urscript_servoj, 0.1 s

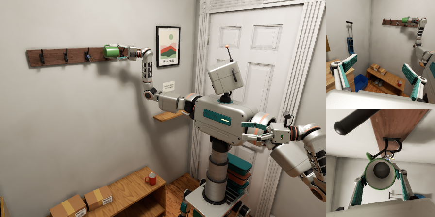R joints 101 64 -19 92 73 -101 -62, 502 -673 1243, 93 -36 8, -2 -27 -96, 76. L joints 13 61 42 132 -77 79 -36, 375 301 949, 49 -87 -9, -87 -49 -8, 144. Torso joints 362. Camera 1151 666 1350, -60 -71 -35, -76 65 0
servoj([1.7644, 1.1110, -0.3401, 1.6069, 1.2759, -1.7658, -1.0797]) # right
rq_move(121) # right
servoj([0.2353, 1.0563, 0.7321, 2.3074, -1.3507, 1.3768, -0.6314]) # left
rq_move(0) # left
set_torso([0.362])

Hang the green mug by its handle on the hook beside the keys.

servoj([1.6785, 1.1747, -0.3041, 1.6328, 1.2904, -1.6966, -1.0966]) # right
rq_move(138) # right
servoj([0.2348, 1.0555, 0.7336, 2.3080, -1.3510, 1.3774, -0.6310]) # left
